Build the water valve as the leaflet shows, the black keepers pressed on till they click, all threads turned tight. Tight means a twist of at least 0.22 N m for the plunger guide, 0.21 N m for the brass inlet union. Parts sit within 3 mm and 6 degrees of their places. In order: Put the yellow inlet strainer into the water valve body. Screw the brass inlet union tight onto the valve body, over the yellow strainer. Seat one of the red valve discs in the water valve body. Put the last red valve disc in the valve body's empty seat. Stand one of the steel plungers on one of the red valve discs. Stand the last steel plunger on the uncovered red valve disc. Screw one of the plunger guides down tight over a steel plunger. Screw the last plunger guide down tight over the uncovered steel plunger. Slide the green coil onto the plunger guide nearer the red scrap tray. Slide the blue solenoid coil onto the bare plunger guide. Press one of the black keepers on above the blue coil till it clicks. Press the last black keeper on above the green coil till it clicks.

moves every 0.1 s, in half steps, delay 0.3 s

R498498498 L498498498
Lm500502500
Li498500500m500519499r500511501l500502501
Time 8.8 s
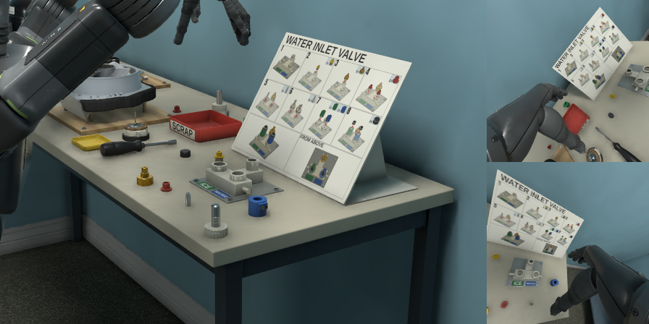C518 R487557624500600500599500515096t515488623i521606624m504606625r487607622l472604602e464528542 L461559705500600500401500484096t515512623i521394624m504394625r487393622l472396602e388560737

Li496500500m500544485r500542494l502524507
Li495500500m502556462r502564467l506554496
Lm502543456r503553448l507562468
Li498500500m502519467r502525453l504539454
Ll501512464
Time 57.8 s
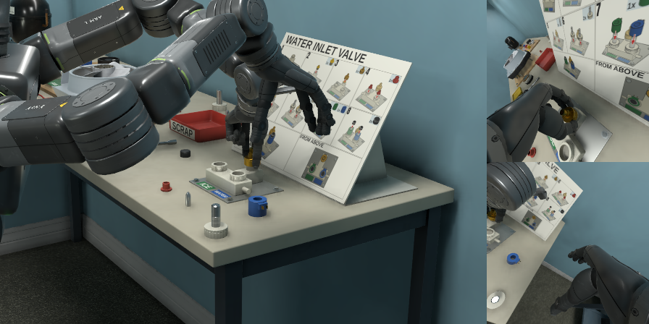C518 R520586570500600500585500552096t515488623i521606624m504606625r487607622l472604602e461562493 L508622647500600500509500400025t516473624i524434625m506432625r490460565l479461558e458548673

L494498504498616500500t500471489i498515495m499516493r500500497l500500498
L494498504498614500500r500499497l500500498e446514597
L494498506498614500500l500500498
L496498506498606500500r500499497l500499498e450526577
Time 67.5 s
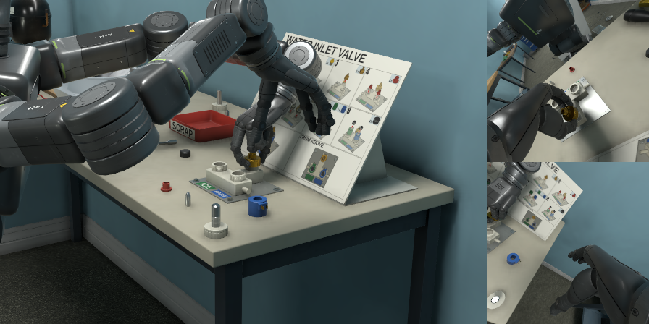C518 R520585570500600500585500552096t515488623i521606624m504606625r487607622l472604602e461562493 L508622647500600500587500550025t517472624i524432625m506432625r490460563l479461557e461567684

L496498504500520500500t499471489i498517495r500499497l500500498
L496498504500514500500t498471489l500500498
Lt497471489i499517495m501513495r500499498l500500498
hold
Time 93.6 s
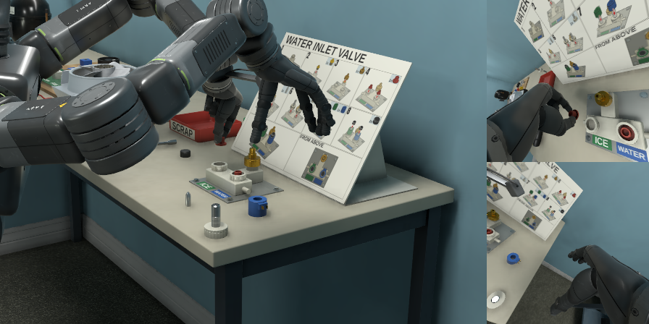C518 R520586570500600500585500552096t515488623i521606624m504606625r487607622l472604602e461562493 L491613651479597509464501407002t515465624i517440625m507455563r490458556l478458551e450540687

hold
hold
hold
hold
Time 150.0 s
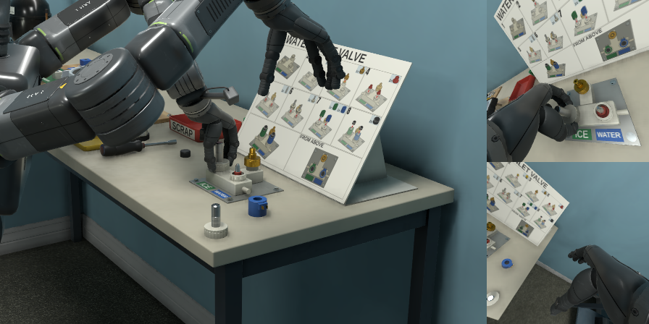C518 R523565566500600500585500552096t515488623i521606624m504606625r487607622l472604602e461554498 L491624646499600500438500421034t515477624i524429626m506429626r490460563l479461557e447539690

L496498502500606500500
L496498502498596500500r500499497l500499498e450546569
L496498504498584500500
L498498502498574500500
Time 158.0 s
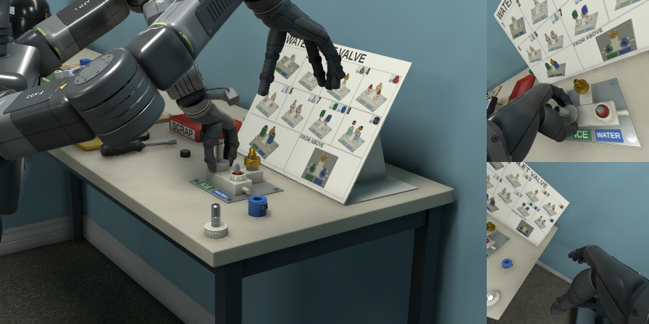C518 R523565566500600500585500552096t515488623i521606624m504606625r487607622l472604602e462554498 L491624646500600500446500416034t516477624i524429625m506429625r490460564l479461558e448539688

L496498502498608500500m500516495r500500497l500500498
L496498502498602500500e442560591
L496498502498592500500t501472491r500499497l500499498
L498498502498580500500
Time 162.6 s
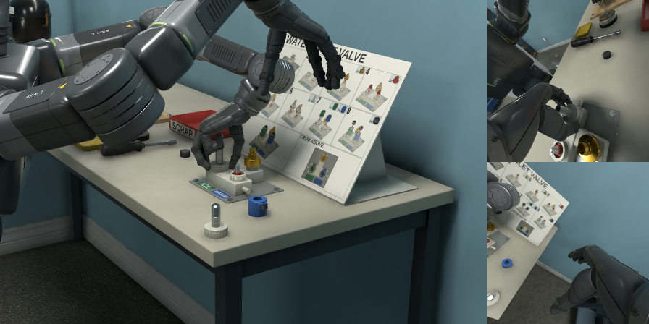C518 R523565566500600500585500552096t515488623i521606624m504606625r487607622l472604602e462554498 L491624646499600500598501482034t520478624i523427625m505430625r490457556l478458551e459565687

Lt497508500i500494500m502491500r500500504l500502504
Lt497506500i501497500r500501503l500501503
Lt497502500m501497500r500502506l501501505
L498496500r500502505
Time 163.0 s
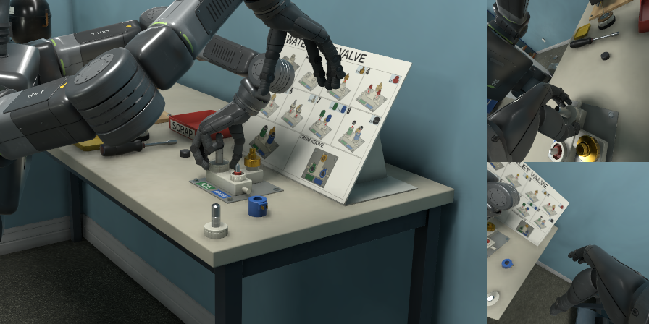C518 R523565567500600500585500552096t515488623i521606624m504606625r487607622l472604602e462554498 L491624647500600501598501481041t519481624i523423625m504426625r490457556l478458551e459565687

L498484500m500501500r500501505l500500503
L498466502r500500502l500500502e496482498
L498434502r500500502l500500502e490460496
L498414498500496500500l501501502e490444486
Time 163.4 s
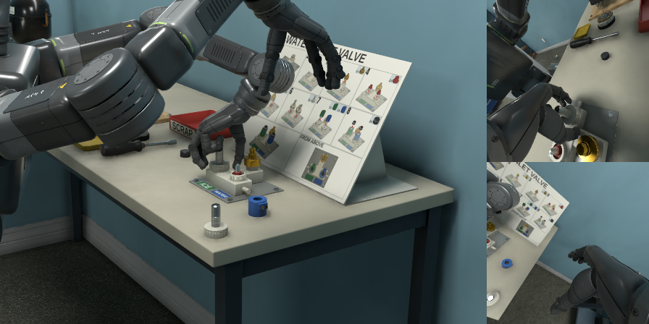C518 R523565566500600500585500552096t515488623i521606624m504606625r487607622l472604602e461554498 L491624647500600501598501481052t516487624i524420625m506419625r490460563l478460556e459565687

L498428482500480500500e492452482
L497456460500460500500
L498476424500440500500
L500486390500424500500e511498468
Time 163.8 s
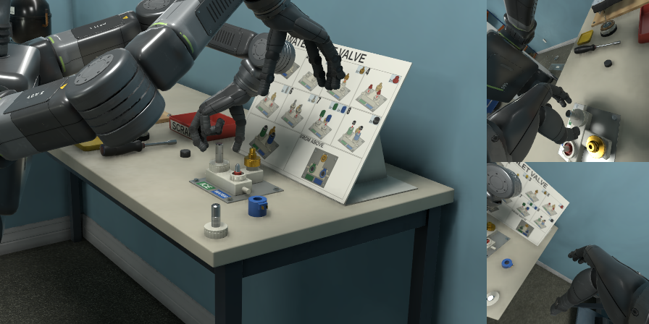C518 R523565566500600500585500552096t515488623i521606624m504606625r487607622l472604602e462554498 L491612646500600500598500482051t515487624i524420625m506420625r490460566l478461559e458557686

L501496374500416500500e511512474
L499500370500414498500e518534484
L497506372498416498500e516550496
L499508372498414498500e514540490
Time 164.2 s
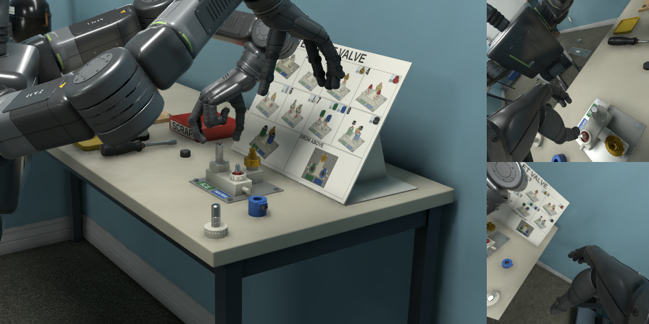C518 R523565566500600500585500552096t515488623i521606624m504606625r487607622l472604602e461554498 L491606631500600501597500522051t515487624i524420625m506420625r490460566l479461559e458554681

L499514374498416498500e508512482
L499518380498420498500e503486472
L498522402498432498500e499480476
L499520432496448498500e500482480
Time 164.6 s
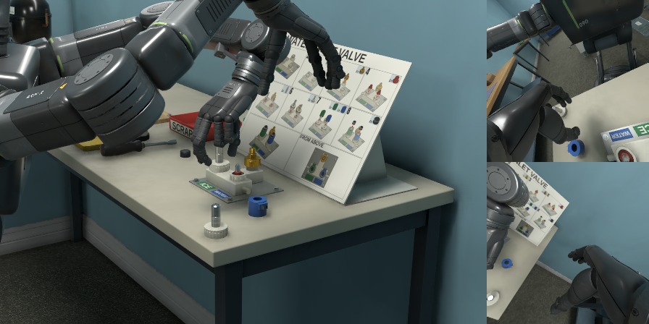C518 R523565566500600500585500552096t515488623i521606624m504606625r487607622l472604602e462554498 L492607604499600501566499575051t515487624i524420625m506420625r490460566l479461559e462561678

L499522460498462498500
L500518480498474498500
L498510492498486498500
hold
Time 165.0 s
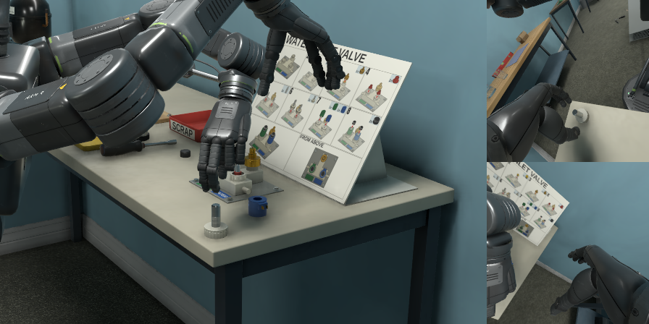C518 R523565566500600500585500552096t515488623i521606624m504606625r487607622l472604602e462554498 L491612583499600501523500597051t515486624i524420625m506420625r490460566l479461559e462557672

hold
L498500504
L496512504
L496526502
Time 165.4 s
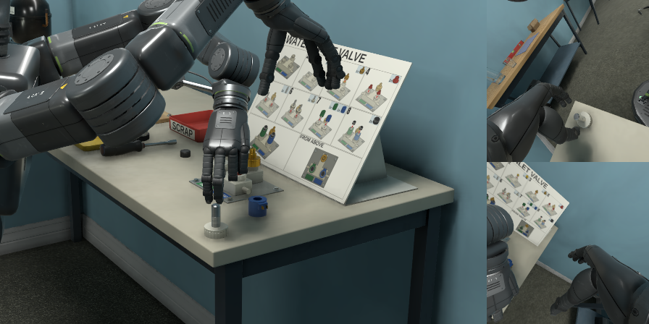C518 R523565567500600500585500552096t515488623i521606624m504606625r487607622l472604602e462554498 L492614580499600500510500599051t515486624i524420625m506420625r490460566l479461559e462556671

L496542502
L496552502e508522494
L496554502e506524498
L496548502e506524498
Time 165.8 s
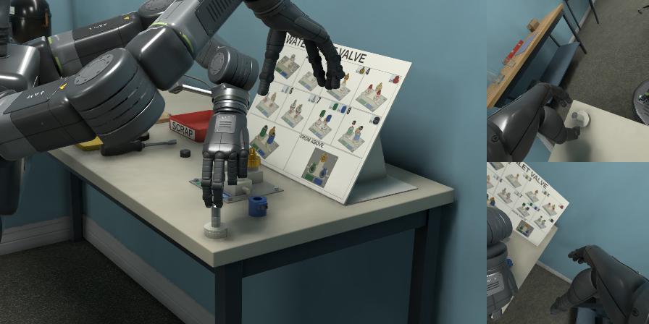C518 R523565566500600500585500552096t515488623i521606624m504606625r487607622l472604602e462554498 L492617580500600500511500599051t515486624i524420625m506420625r490460566l479461559e462558672

L496538502e506522496
L498524502
L500510502500500498500
L498502502
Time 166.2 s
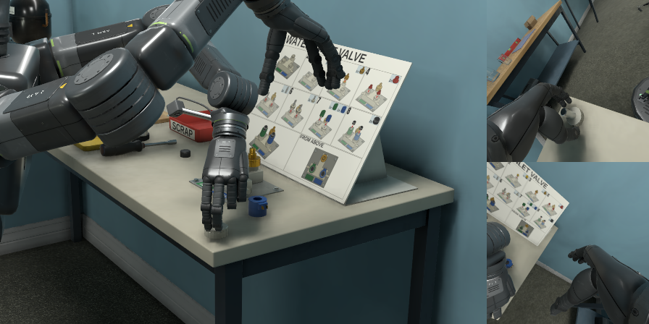C518 R523565566500600500585500552096t515488623i521606624m504606625r487607622l472604602e462554498 L491628580500600500511500599051t515486624i524420625m506420625r490460566l479461559e463562671

hold
hold
Lt500497500i500503500m500503500
Lt500495500i500505500m500505500
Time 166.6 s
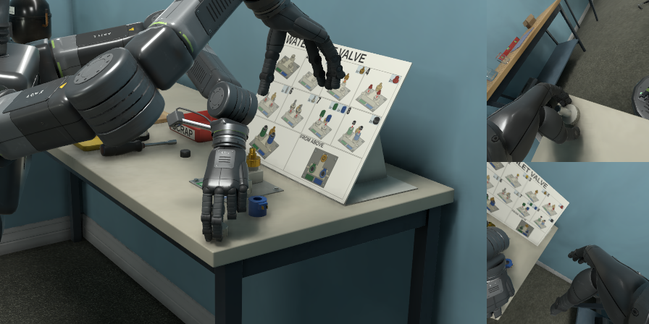C518 R523565566500600500585500552096t515488623i521606624m504606625r487607622l472604602e462554498 L491632580500600500511500599051t515486624i524420625m506420625r490460566l479461559e464564671

Li500505500
Lt500495500i500505500m500505500
Lt500496500i500505500m500505500
Lt500496500i500505500m500505500
Lt500496500i500505500m500505500
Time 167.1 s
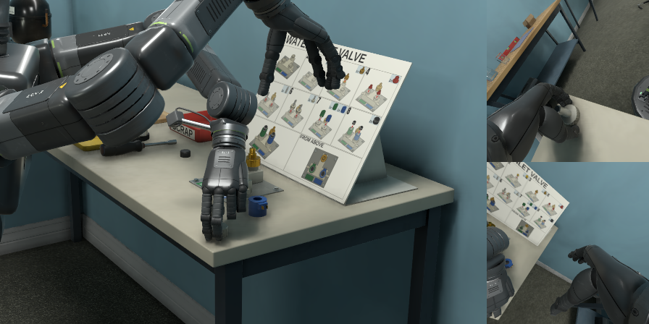C518 R523565566500600500585500552096t515488623i521606624m504606625r487607622l472604602e462554498 L491632580500600500511500599044t515483625i524424625m506424625r490460566l479461559e464564671

Lt500500499i500502500m500501500
Lt500493499i499502499m500502499
Lt501486497i499505499m500505498r500500497l500500498
L498496502t501481496i499507498m500507497l501500497
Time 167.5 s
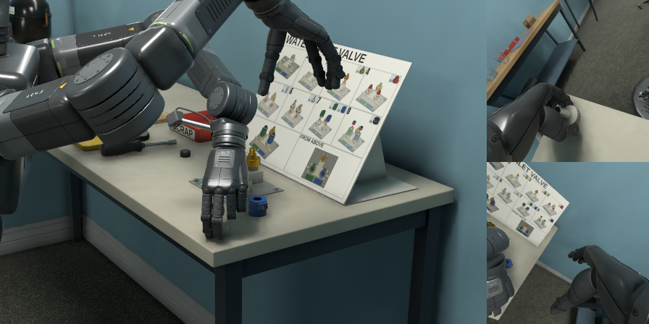C518 R523565566500600500585500552096t515488623i521606624m504606625r487607622l472604602e462554498 L491632580500600500511500599037t515481625i524429626m506429626r490460566l479461559e464564671

L498486506500496500500i499508498m500508497r500500497
L500474512500488500500i499509498m500509497r500500497l501499497
L505462536500474500500r500500497
L507454564500462500500l500500498
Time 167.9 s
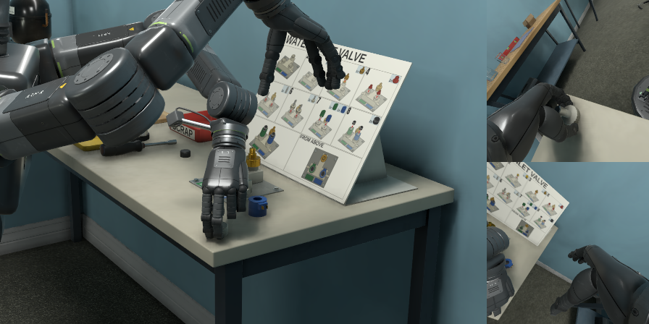C518 R523565566500600500585500552096t515488623i521606624m504606625r487607622l472604602e462554498 L491632580500600500511500599034t515479624i524430625m506430625r490460563l479461557e464564671

L514448590500452500500r500500497l500500498e452422569
L516450606500444500500e439414567
L517454614500440500500r500499497l500499498e431416562
L517458616502440500500e427422552
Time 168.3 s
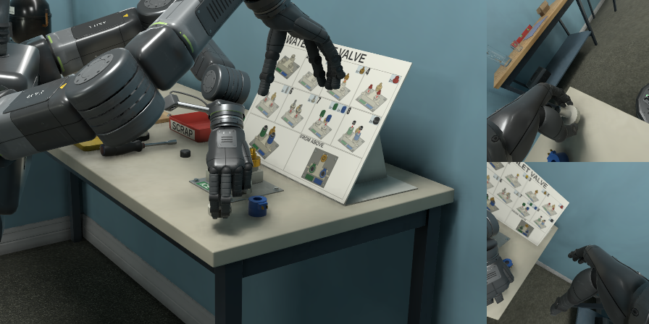C518 R523565566500600500585500552096t515488623i521606624m504606625r487607622l472604602e462554498 L493624589500600500489500599034t515479624i524430625m506430625r490460561l479460555e460556678

L519464616502440500500e429430538
L518472610500442500500r500499499l500499499e435448535
L512484590500452500500e453470529
L507498568502462502500e470484519
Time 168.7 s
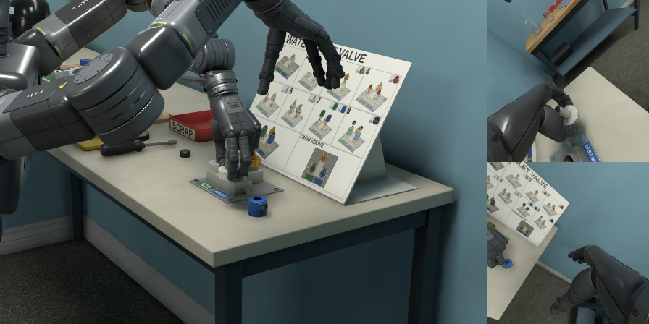C518 R523565567500600500585500552096t515488623i521606624m504606625r487607622l472604602e462554498 L497615613500600500448500586034t515479624i524430625m506430625r490459558l479460552e446538692

L507508542502472500500t502483497r499499499l500499499e486488502
L502512520502482500500e496490492
L500508506500490500500
L498502502
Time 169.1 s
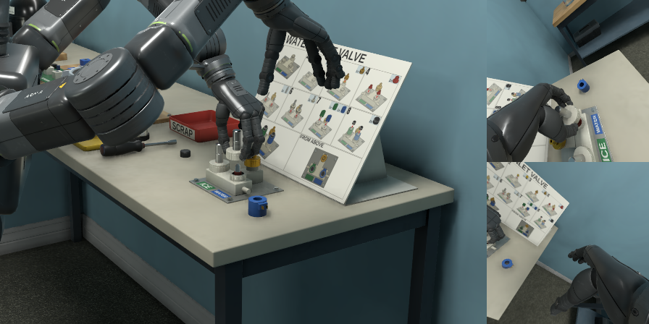C518 R523565567500600500585500552096t515488623i521606624m504606625r487607622l472604602e462554498 L500613631500600500423500564034t515479624i524430625m506430625r490458557l478459552e435530698

hold
hold
hold
hold
hold
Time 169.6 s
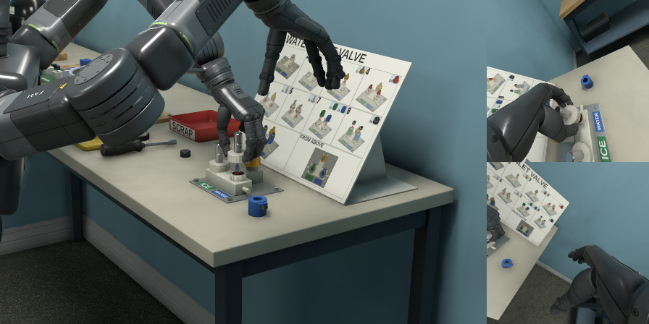C518 R523565566500600500585500552096t515488623i521606624m504606625r487607622l472604602e462554498 L501615632500600500419500559034t515479624i524430625m506430625r490458556l478458551e434529697

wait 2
L498502498500500502500
L498506498e510518510
L498520500498500502500e514528516
L498532502e516528514
L496530502e516526510
L496516500e510518508
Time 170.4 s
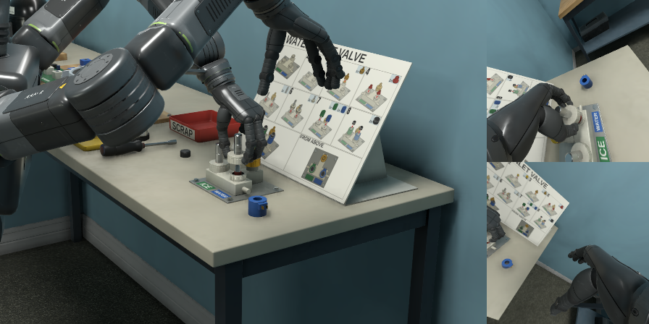C518 R523565566500600500585500552096t515488623i521606624m504606625r487607622l472604602e462554498 L501615631499600500419499559034t515479624i524430625m506430625r490458556l478458551e435530698

L496510500e506516510
L498510500e508516506
L498510502e508518508
L498512502e508518508
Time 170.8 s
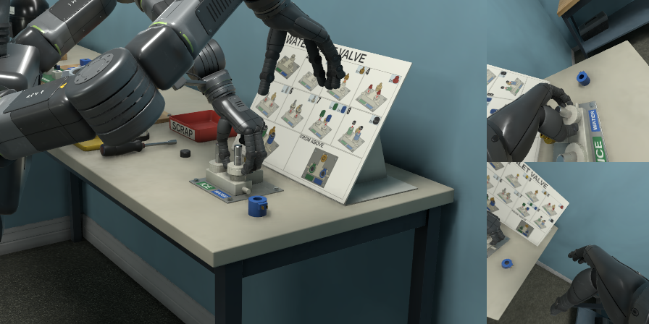C518 R523565567500600500585500552096t515488623i521606624m504606625r487607622l472604602e462554498 L501621632498600499419499559034t515479624i524430625m506430625r490458556l478458551e438535700

Le506512504
Lt501482496m500507499r500499499
hold
hold
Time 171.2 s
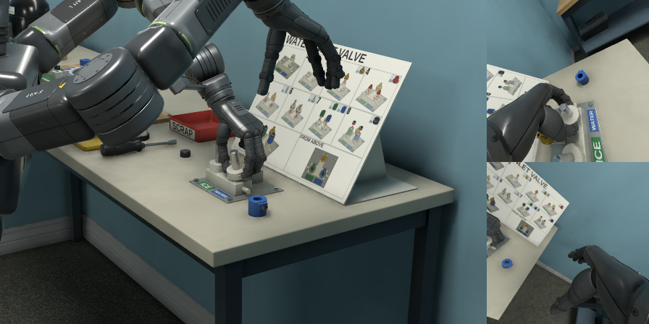C518 R523565566500600500585500552096t515488623i521606624m504606625r487607622l472604602e462554498 L501623631498600499419499559034t516479624i524430625m506431624r490458556l478458551e439538702

L498502500500510500500e504524516
L496500500500522500500e505546532
L496502500500536500500
L498502500500548500500
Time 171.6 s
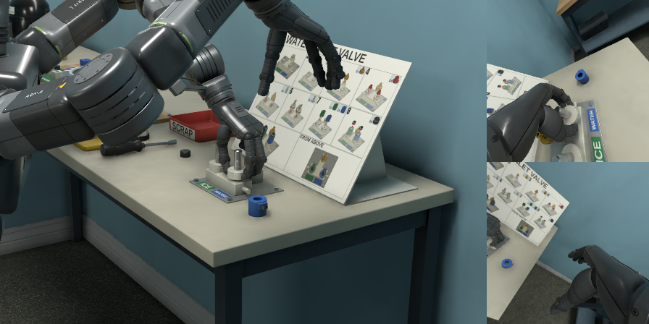C518 R523565567500600500585500552096t515488623i521606624m504606625r487607622l472604602e462554498 L501623632498600499419499559034t515479624i524431625m506430625r490457556l478458551e439539702

L498500500500560500500
L498500500500570500500
L498502500500584502500
L498502500500596502500e541566475
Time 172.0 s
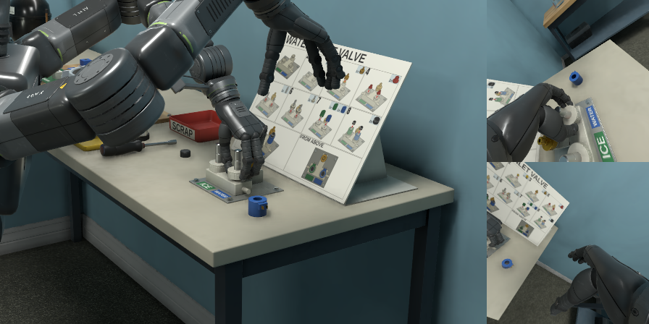C518 R523565567500600500585500552096t515488623i521606624m504606625r487607622l472604602e462554498 L501623632499600500435499576034t515479624i524431625m506430625r490457556l478458551e441550709

L498500498500604500500
L498500498500608500500
L498500498498610500500e558530419
L498500498498610500500
